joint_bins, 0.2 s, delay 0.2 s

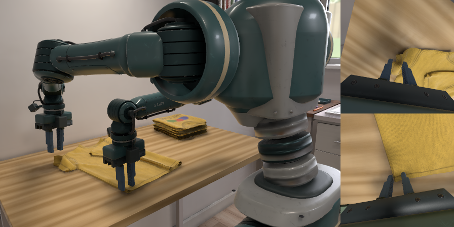R joints 63 -23 -94 69 -116 87 86, 297 214 823, 0 1 -100, 13 -99 -1, 23. L joints 89 27 -113 48 101 -75 39, 608 301 868, -2 9 -100, 33 -94 -9, 26. Torso joints 404. Base. Camera -305 561 1186, 74 -63 -23, -65 -76 -2

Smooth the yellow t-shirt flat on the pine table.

128 128 128 128 128 128 128 54 128 130 130 128 129 129 126 61 128 128 128 128
